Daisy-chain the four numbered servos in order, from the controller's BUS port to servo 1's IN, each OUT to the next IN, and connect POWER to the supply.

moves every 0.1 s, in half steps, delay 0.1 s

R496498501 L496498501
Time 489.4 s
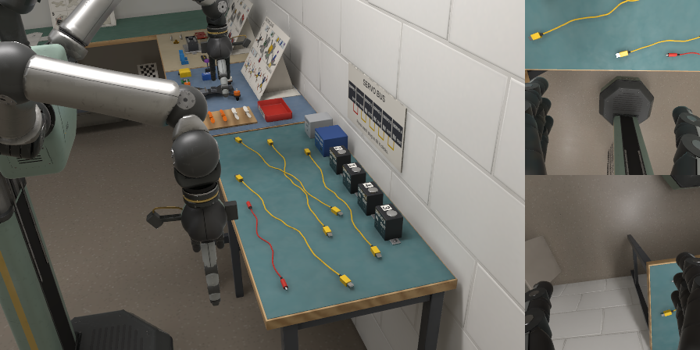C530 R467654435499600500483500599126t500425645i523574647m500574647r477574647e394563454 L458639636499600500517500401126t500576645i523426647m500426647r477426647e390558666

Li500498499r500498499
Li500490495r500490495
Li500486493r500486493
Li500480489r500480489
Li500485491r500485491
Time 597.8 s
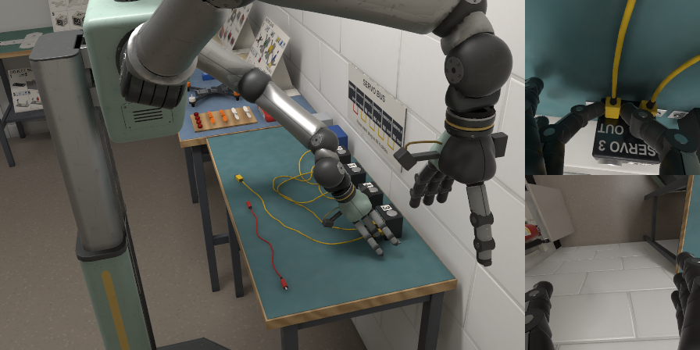C530 R562613406499600500476500597126t500425645i523574647m500574647r477574647e488522419 L560713540553584509478504597015t500517644i523422645m500485646r477421645e484629601

L456466513500490500500i500497498r500497498
L438472530500478500500t500501500i500487493m500498501r500489493
L435482544500472500500i500483490r500483489
L434492554500466500500t500502501i500484489m500497501r500486492
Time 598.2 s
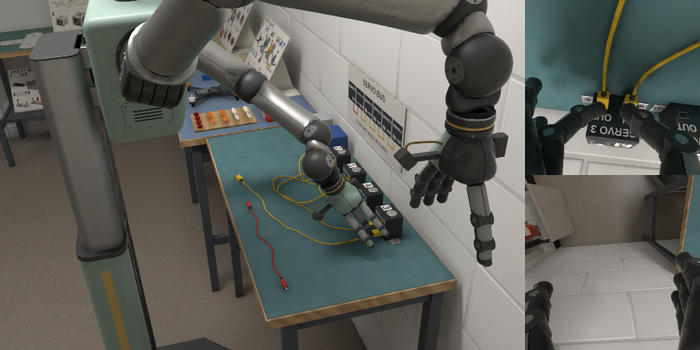C530 R562613406499600500476500597126t500425645i523574647m500574647r477574647e488522419 L552706543552584512471504596015t500518644i523418644m500485645r477419643e480632607

L438500559502462499500i500489492r500489493
L438502559502462499500i500491493r500492494
L437502558500462500500i500494495r500494495
L438502559502462499500i500497497r500495496
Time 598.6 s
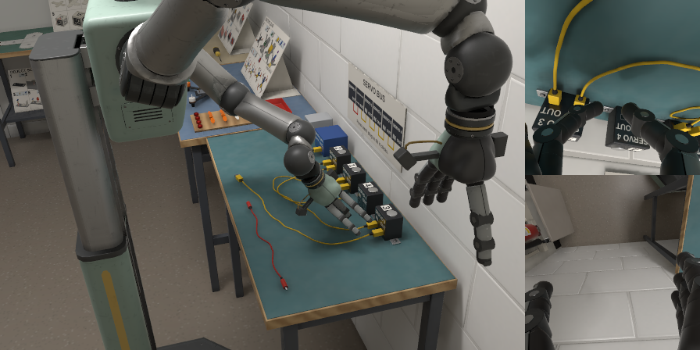C530 R562613406499600500476500597126t500425645i523574647m500574647r477574647e488522419 L538705555547584525447504585019t500519645i523401632m500482646r477402634e466643611

L440500559502464499500
L440500559502464499500i500496497
L440502559500464500500i500496496e435530501
L439502561500462500500e436526503
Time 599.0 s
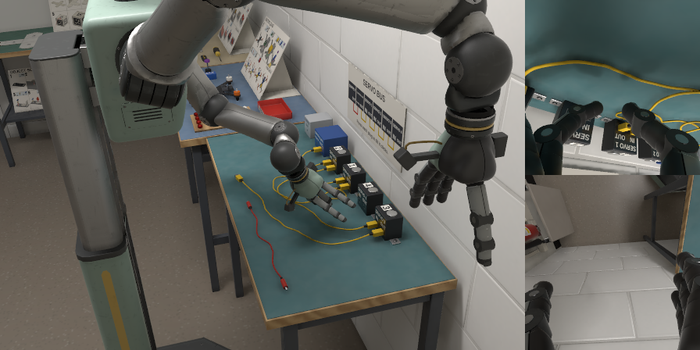C530 R562613406499600500476500597126t500425645i523574647m500574647r477574647e488522419 L525706568539584537426504567020t500520645i523401632m500482646r477397629e450651613

L440500559502464499500i500499499
L438500559502462499500
L440500559502462499500
L440500559502464499500
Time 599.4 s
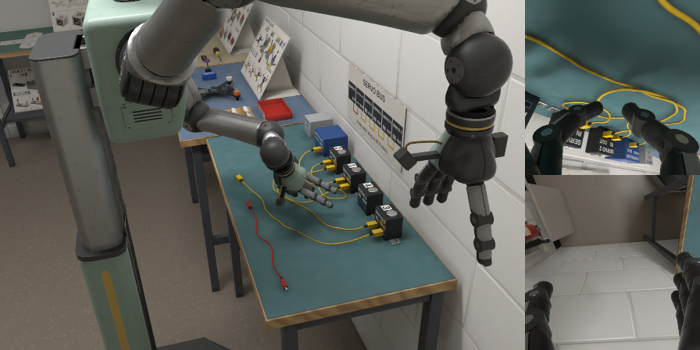C530 R562613406499600500476500597126t500425645i523574647m500574647r477574647e488522419 L512706581527584546410505544020t500520645i523397629m500482646r477397629e436655615

L440502559500464500500
L439502561500464500500
L440500559502464499500
L440500559502464499500
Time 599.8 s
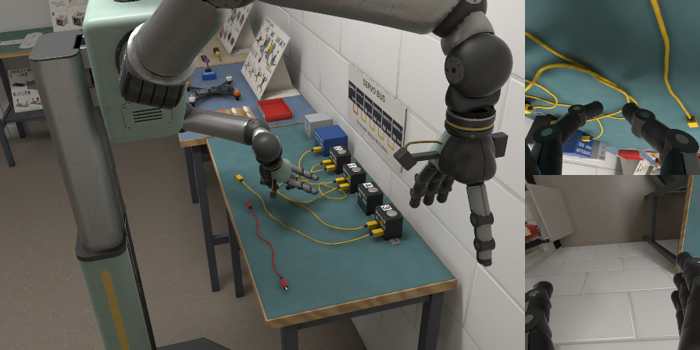C530 R562613406499600500476500597126t500425645i523574647m500574647r477574647e488522419 L498706594513584552402505517020t500520645i523398629m500482646r477397629e423656618

L442502558500464500500e446498504
L442502560500464500500e448496501
L441500561502464499500e447494506
L440500559502464499500
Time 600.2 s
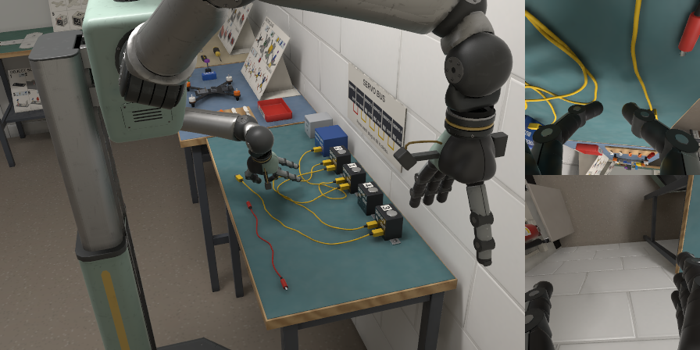C530 R562613406499600500476500597126t500425645i523574647m500574647r477574647e488522419 L485707606499584554401505490020t500520645i523398629m500482646r477397629e410655620

L440500559500464500500
L441502561500466500500
L447502554502468499500
L454500545503472501500
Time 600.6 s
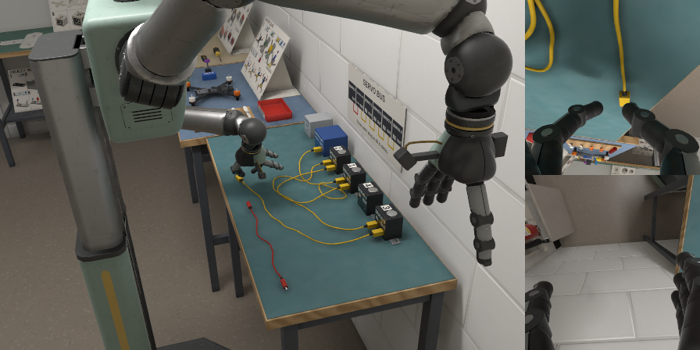C530 R562613406499600500476500597126t500425645i523574647m500574647r477574647e488523419 L472707619484584552407505463020t500520645i523398629m500482646r477397629e398653621

L473500526501484502500
L491500510
hold
hold
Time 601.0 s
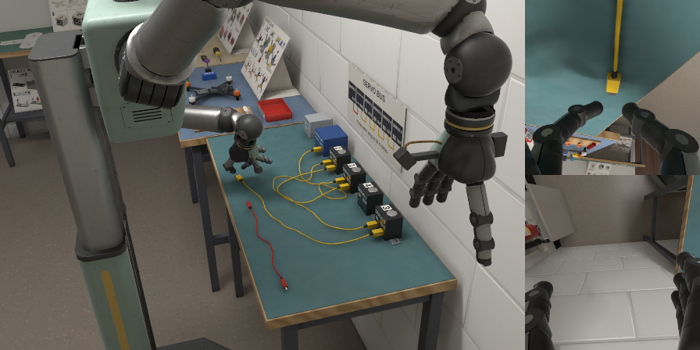C530 R562613406499600500476500597126t500425645i523574647m500574647r477574647e488523419 L466707625477584549413505451020t500520645i523398629m500482646r477397629e393652620

hold
L497516503t500502500m500498500
L497532503499502498500t500503500m500497500
L497534503
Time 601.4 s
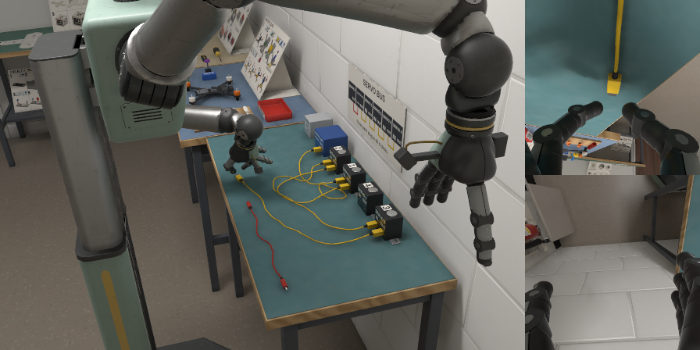C530 R562613406499600500476500597126t500425645i523574647m500574647r477574647e488523419 L466708625477584550413505452020t500520645i523398629m500482646r477397629e394652621

L499528503
L498524501500502500500
L498518501
L498510501
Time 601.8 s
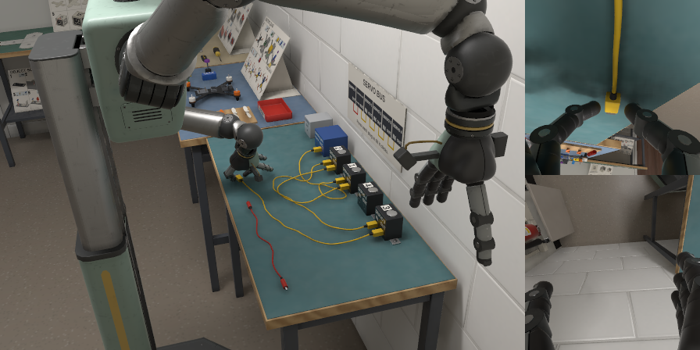C530 R562613406499600500476500597126t500425645i523574647m500574647r477574647e488523419 L466715626478584550412505453025t500522645i523398629m500479646r477397629e395651623

hold
hold
L499506503
Lt500499500m500501500
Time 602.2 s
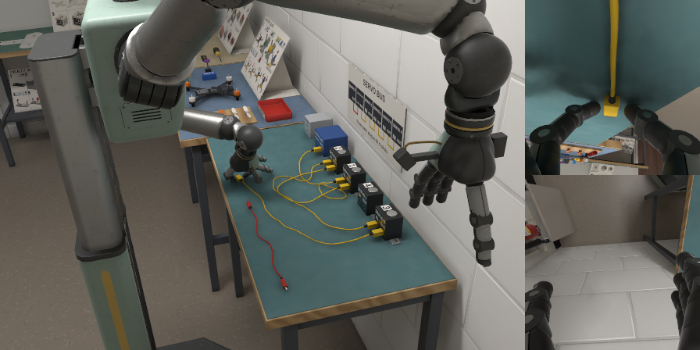C530 R562613406499600500476500597126t500425645i523574647m500574647r477574647e488523419 L466716626478584550412505453025t500522645i523398629m500479646r477397629e395651623

Lt500495500m500505500
L497504503
Lm500505500
L499504504t500495500m500505500
Lt500495500m500505500
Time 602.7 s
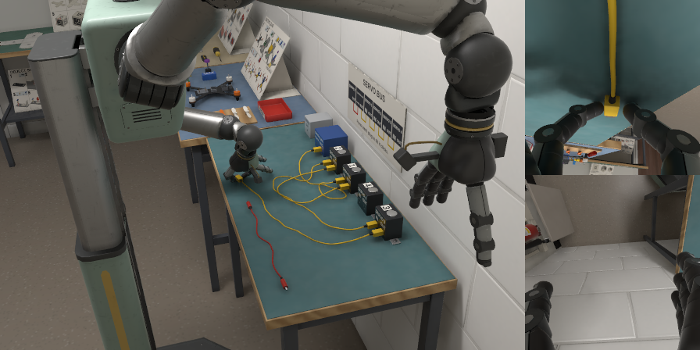C530 R562613406499600500476500597126t500425645i523574647m500574647r477574647e488523419 L465716626478584550412504453019t500521645i523398629m500484647r477397629e395651623

Lt500494500m500505500
Lm500505500
Lt500493499m500505500
Lt500496499m500502499
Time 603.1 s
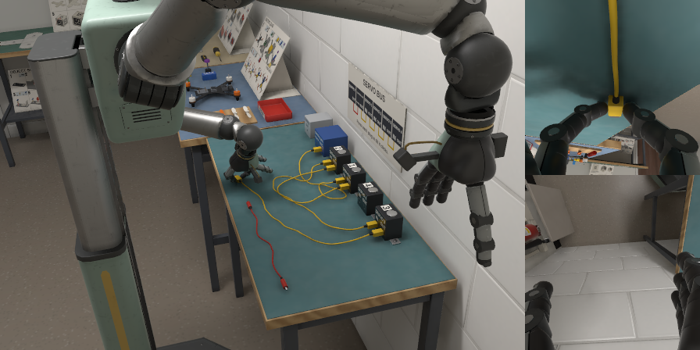C530 R562613406499600500476500597126t500425645i523574647m500574647r477574647e488523419 L465716626478584550412504453014t500520646i523398629m500488647r477397629e395651623

L500504506t500483493i500503502m500520489r500502501
L500488506t500471485i500506505m500537475r500504504
L501470504501502497500t500463477i500506505m500545463r500506505
L511458490501510497500t500467481i500506505m500543467r500506505
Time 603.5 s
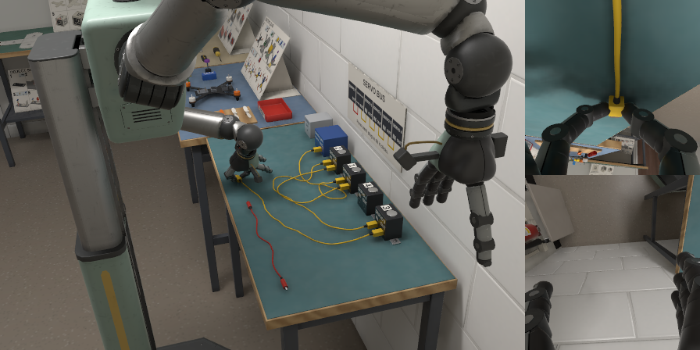C530 R562613406499600500476500597126t500425645i523574647m500574647r477574647e488523419 L466715626478584550412505453010t500518645i523400631m500490646r477400631e395651623

L526458476501522497500t500473486i500506505m500537475r500506505
L536472471501530497500t500480491i500507505m500530483r500506505
L543486466501534497500t500484494i500507504m500524488r500507505
L545496465499536498500t500483493i500507504m500526486r500506504
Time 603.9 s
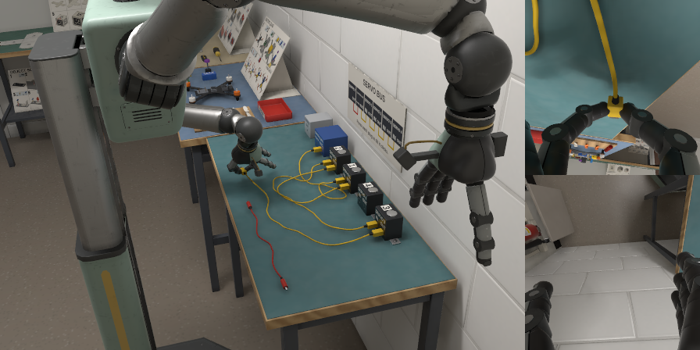C530 R562613406499600500477500597126t500425645i523574647m500574647r477574647e488523419 L471707622487584553406507466009t500517644i523407637m500490646r477406636e397651624

L544498468499536498500i500507504m500527485
L542498469499536498500t500478490i500507504m500531481r500503502
L541498467499534496500t500475488i500507504m500535477r500503502
L543498466499536496500t500472485m500539472
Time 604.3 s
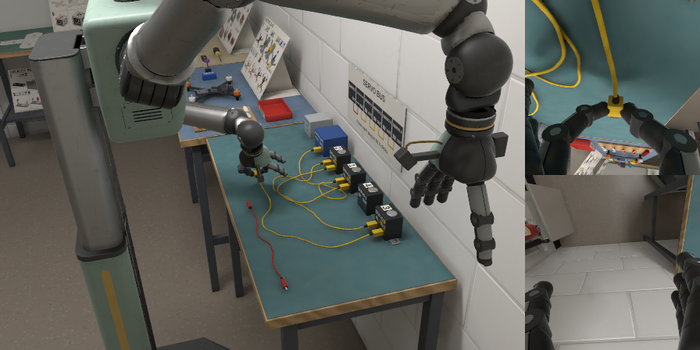C530 R562613406499600500476500597126t500425645i523574647m500574647r477574647e488523419 L482706614503583555401508493010t500517645i523416642m500490646r477412640e405651628

L545498465499536498500t500469483i500504502m500542468r500501500
L544498468499534498500t500467480m500546463
L543498466497536497500r500501500
L543498466497536497500r500503502
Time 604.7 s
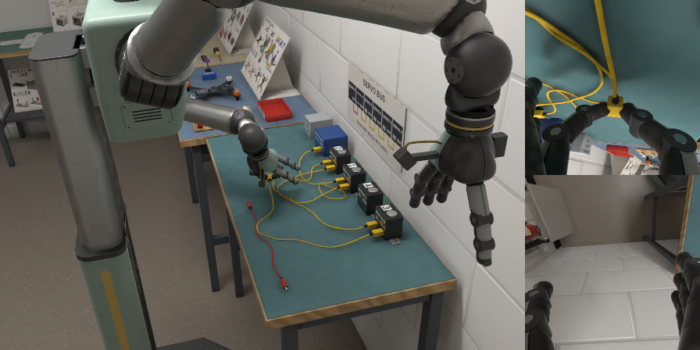C530 R562613406499600500476500597126t500425645i523574647m500574647r477574647e488523419 L492706607519583552402509520009t500516644i523421645m500490646r477415642e415651631

L544498468497536499500t500468481i500501500r500505502
L544498468497536499500
L543496466497536497500
L545496465497536497500r500503501
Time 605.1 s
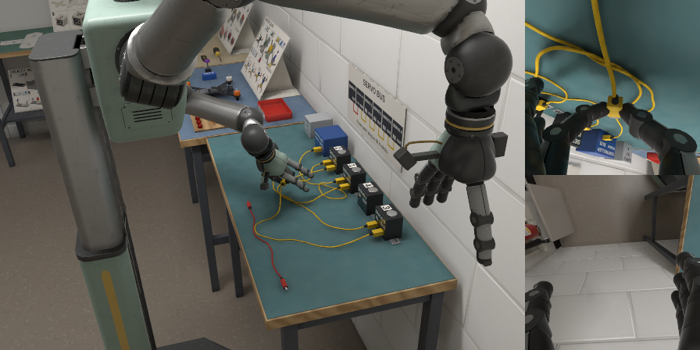C530 R562613406499600500476500597126t500425645i523574647m500574647r477574647e488523419 L503706599533584544412511545009t500516644i523422645m500490646r477419644e425648635

L546498467497536499500
L544498468497536499500
L544496468497536497500e591442530
L545496470497536499500e595432529
